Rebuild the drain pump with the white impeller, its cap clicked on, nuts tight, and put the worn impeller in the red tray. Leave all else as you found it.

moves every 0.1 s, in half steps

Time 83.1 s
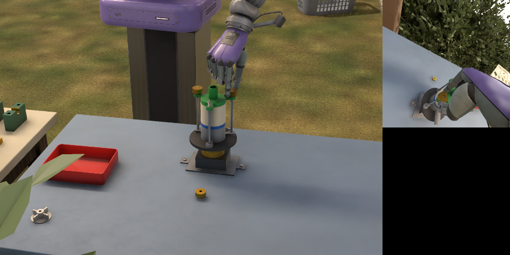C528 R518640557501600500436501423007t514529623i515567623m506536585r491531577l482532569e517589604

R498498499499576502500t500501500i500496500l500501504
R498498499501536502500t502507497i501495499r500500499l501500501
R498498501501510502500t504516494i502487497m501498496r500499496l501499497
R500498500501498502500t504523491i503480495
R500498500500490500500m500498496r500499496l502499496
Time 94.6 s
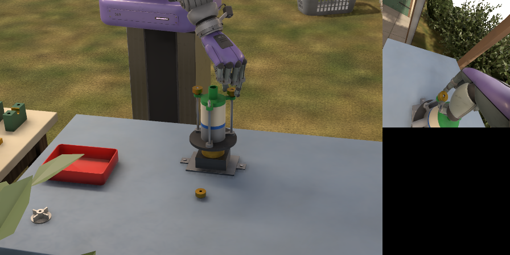C528 R518640557500600501552501415005t514530622i516568623m507532570r492528565l483531557e490589600

R501496502498618501500t501498500i500502500
R500496500498618501500
R500498500498620501500t501496500i500502500m500502505r500501505l500500505
R498498499499620502500t500501500i499502500m499504516r499504513l499502514
R498498499499618504500t500504500i499498500
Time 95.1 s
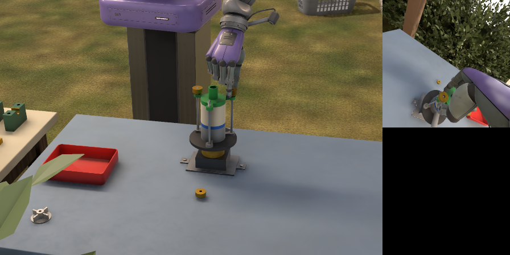C528 R518639557502600501453501412010t515528622i516571623m507534580r492530574l482531565e512589606

R498496501499612504500i499494500
R499496502499578504500t501501500i500499500
R498498499501538502500t502507497i501496499m500500499r500499498l501500499
Rt503515495i502490498m500498496r500499496l501499496
R498498501502498501500t503521492i502483495l502499496
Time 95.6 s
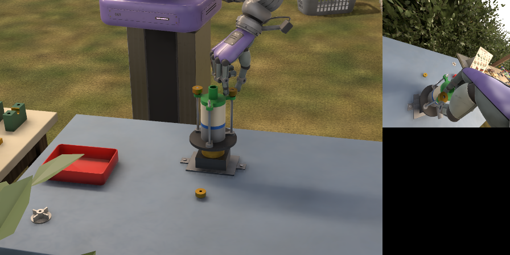C528 R518639557500600500419500442005t514530621i516565622m506535584r491531576l482532568e525589598

R498498501500490500500i502486496m500498496r500499496l502499496
R498498499500476500500t503521493i502485496m501498496r500499496l502500496
R498498499500442500500m501499496r500499496l501500496
R498498499500406500500m500499496r500499496l501499496
R496498501500386500500i503484496m500499496r500499496l501499496
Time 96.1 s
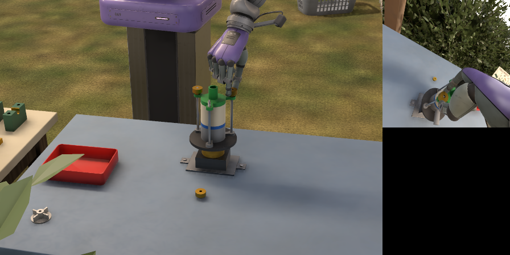C528 R518639558500600501456501410003t514531621i515565622m507533578r492530571l483531561e517589604

R496498501498380499500m500499496r500499496l500500496
R496498499499380498500t503519493m500499496r500499496
R498498499499382498500m500499496r500500496
R498498499499382498500t502518493i502482495m500500496r500500496l500500499
R498498499499382498500
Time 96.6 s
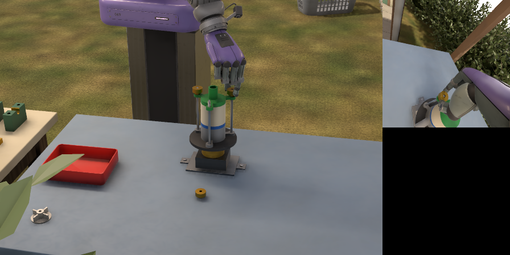C528 R518639557499600501555501416002t514532621i516566622m507532572r492529566l483531557e494589604

R498496499499380498500m500501498r500500496
R498496499499390496500t502514495i502487497r500500498
R498496499501432496500t501505498i501496499r500500499
R499496502501486498500t500499500i500501500m500499501r500500501
R499498504500548500500
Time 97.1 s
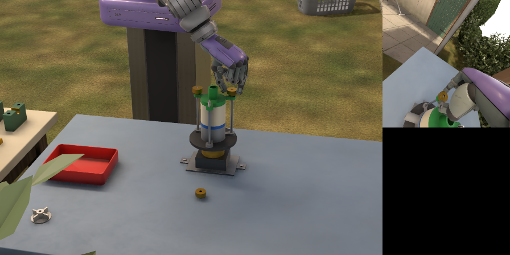C528 R518639557500600500590500457005t514530622i516567622m507532571r492529565l483531557e485589589

R499498504500592500500i500501500
R499498504500614500500t500499500i500501500
R499498502500618500500i500502500
R499496502498618499500
R500496500498620501500
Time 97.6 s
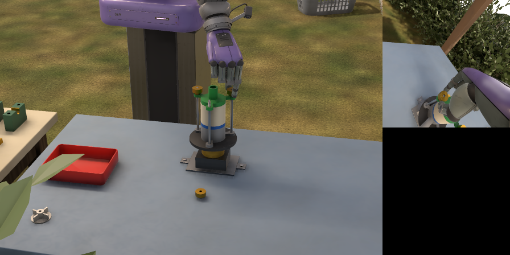C528 R518639558501600501514501401006t514529622i516569622m507532572r492529566l483531557e497589606

R500496500498620501500t500498500m500501503r500500503l500500502
R498498499498620501500t501501500i499504500m499505515r499503512l499502514
R498498499499620504500t501503500i499500500
R500496500499614504500i500496500
R500496500499576504500t501499500i501492500
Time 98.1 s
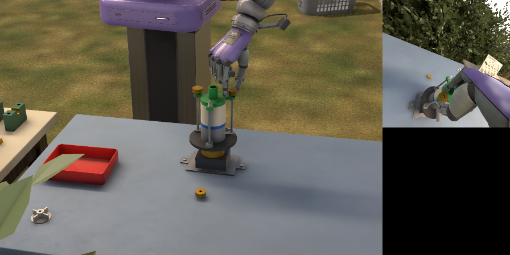C528 R518639557501600499424500435008t514529622i515568623m506536586r491532578l482532570e521589601

R498498499499538502500t501501500i500496500
R496498501502510501500t501507498i500501500m500499499r500499499l501500500
R498498501502498501500t502515495i501494498m500498496r500499496l501499497
R498498501500490500500t502513496i501495499l502499496
R498498499499478502500t502514496i501493498m501498496r500499496
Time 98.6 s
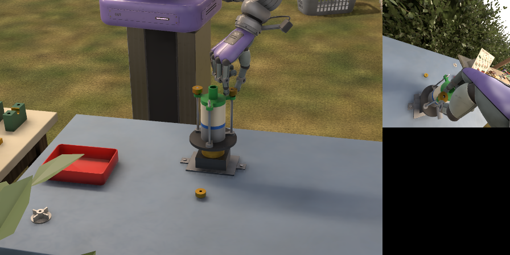C528 R518639558500600500422500438004t515531621i516566622m506535583r491531575l483531567e524589599

R496498499500442500500t502515495i501491498m501498496r500499496l502500496
R496498499500406500500t502517494i501489497m500498496r500499496l501499496
R496498501500386500500t502518493i502488497m500499496r500499496l501499496
R496498501500380500500t501519493i502487497m500499496r500499496l501499496
R496498501499382498500m500499496r500499496l501500497
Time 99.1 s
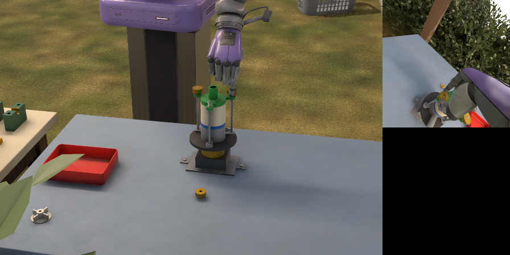C528 R518639558499600501495501400002t517533621i516565622m507533578r491529571l484530561e507589607

R496496499499380498500t500518493i502486496m500499496r500499496l500500497
R496496499499380498500t500517494i502485496m500499496r500499496
R497496497499382498500i502484496m500499496r500500496l500501498
R498496499499382496500m500500497r500500496
R498496499499390496500
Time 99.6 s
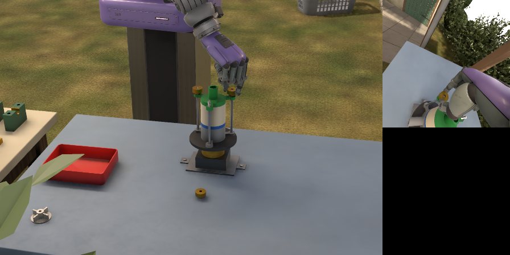C528 R518639558499600500583501445001t516533621i516566622m507532572r492529566l483531557e487589596

R498496499499426496500t499517493m500501498r500500497
R498496499501468498500
hold
hold
R500498500501506498500t500513495i502488497
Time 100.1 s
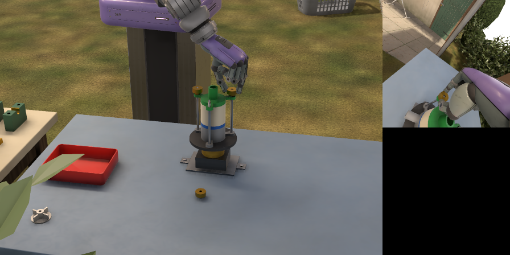C528 R518639557500600500594500465001t516533621i516566622m507532570r492529565l483531556e484589588

R500498500500518500500t500504498i501496499r500500499
R500498500500554500500t500499500i500501500r500500501l500500501
R498498501500592500500r499500500l500500501
R497498503500612500500i499501500r500500499l501500500
R499498504498618501500t501500500i500501500r500500499l500500499
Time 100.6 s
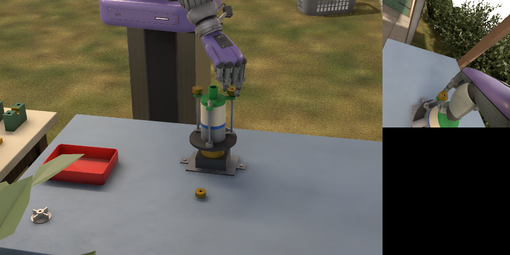C528 R518639557500600501552501415005t515530622i516568622m507532570r492529565l483531556e490589600

R501496502498618501500t501499500i500502500
R502496501498618501500
R500496500498618501500l500500501
R498498499499620502500i499504500m499504516r499503513l499501515
R498498499499620502500i499500500
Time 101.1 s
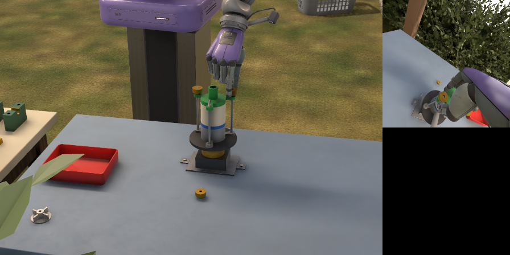C528 R518639557502600500453501412009t515529622i515571622m506534578r491530572l482531563e512589606

R498498499499614504500i500496500
R498496501501578504500t499500500i501492500r500501503l500501504
R498498501501536502500i500493500
Rt501506499i500501500r500499499
R498498501502498501500t502513496i501496499m501498496r500499496l501500497
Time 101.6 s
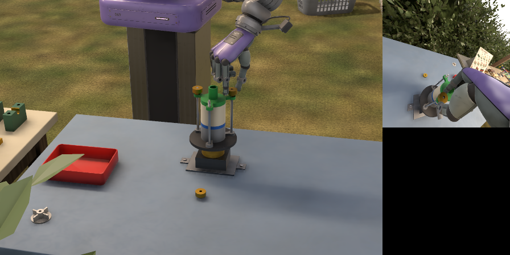C528 R518639557500600500419500441008t515529622i516566623m506536586r491531578l482532570e524589598

R498498501502490501500t502519493i502489497l502499496
R498498501500478500500t501515495i501491498m500498496r500499496
R498498501500442500500t501516494i501490497m500498496r500499496l502500496
R496498499500406500500t502518494i502487497m500498496r500499496l502500496
R496498501500386500500t502518493i502486496m500499496r500499496
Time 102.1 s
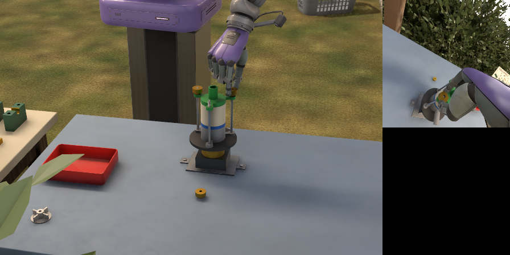C528 R518639557500600501455501411003t515531621i516565622m507533580r491530573l484531563e517589604

R496498501498380499500m500499496r500499496l500499496
R498498499499380498500m500499496r500499496l500499496
R496496499499380498500m500499496r500499496
R496496499499382498500m500499496r500499496l500500498
R498496499499380498500m500500496r500500496l500501498
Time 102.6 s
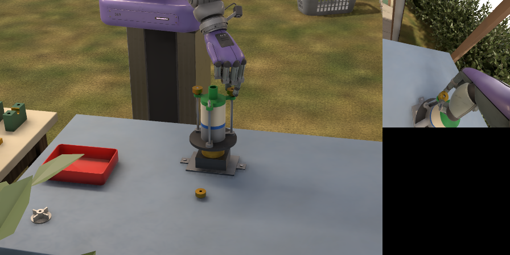C528 R518639557499600501555501416002t516532621i516566622m507532574r492528568l483530558e494589604

R498496499499382496500
R498496499499390496500t501512496i502488498r500500498
R498496499499432496500t501504499i501496499m500500501r500500501l500500501
R498496499501486498500t500499500i500501500
R499498502500548500500m500500502
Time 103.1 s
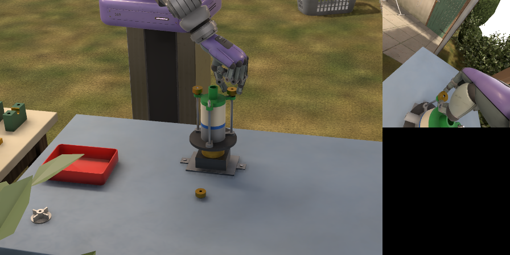C528 R518639557500600500590500457004t516531621i516567622m507532573r492529567l483531557e485589589

R499498504500592500500l500499501
R499496504500612500500
R499496502500616500500
R499498502498620499500
R499498502498620501500
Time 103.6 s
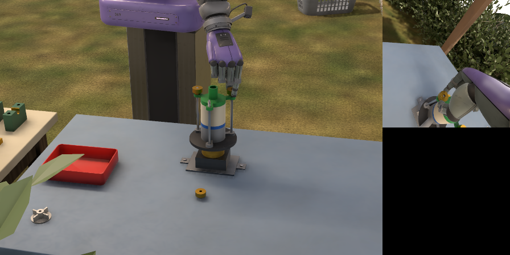C528 R518639558501600502524502403005t515530621i516568622m507532574r492529568l483530558e497589606

R500496500497620503500
R499496498497618503500t500499501i499505501m499504513r500503510l499502513
R498496499498620501500t501505499i500498500m499504512l500502512
R500498500499614502500t502514496i501489498m500502506r500501503l500502506
R500496500501576502500t503521492i503480495m501499496r500499496l501500497
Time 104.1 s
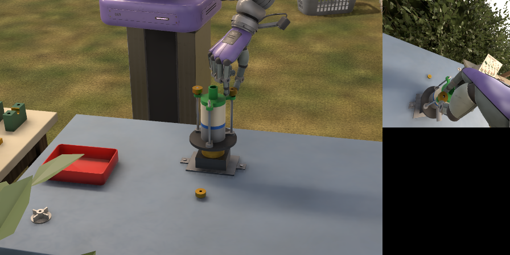C528 R518639558501600500424500435004t513531621i516565622m506535584r492531576l482532567e521589601

R498496499501536502500m500498496r500499496l502499496
Rt504520493i502484496m500498496r500499496l502500496
R498498499499498502500t505520492i502485496m500499496r500499496l501500496
R498498499499490502500m500499496r500499496
R498496499500478500500m500499496r500499496l500500496
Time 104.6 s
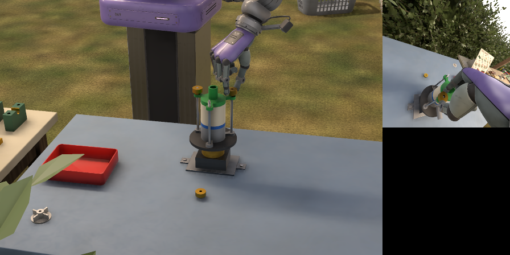C528 R518639558500600500422500438002t514532621i516564622m507533577r492529570l483531561e524589599

R496498499502442501500m500499496r500499496
R496498499500406500500m500499496r500499496l500500497
R498498499501386498500
R498498499501382498500m500500497r500500497
R498496499499380498500
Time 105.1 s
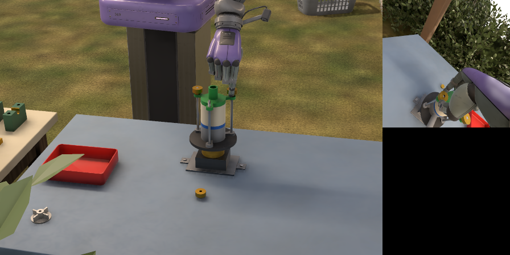C528 R518639558499600501496501400001t515532621i516565622m507532572r492528565l483531557e507589607

R498496499499380498500
R498496499499382498500
R498496499499382498500t503518493m500500499r500501498
R499496502499382498500
R499496502501388498500
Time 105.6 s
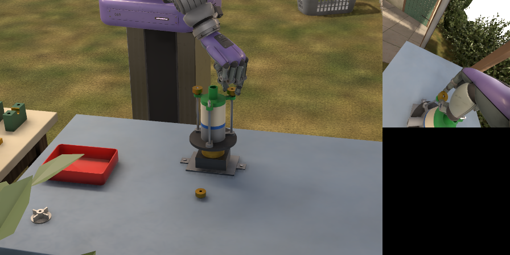C528 R518639557499600500584501446001t515533621i516565622m507532571r492529564l483531557e487589596

R499496502501426498500
R499496502501470498500
hold
hold
R499496504500508500500t501514495i501488497
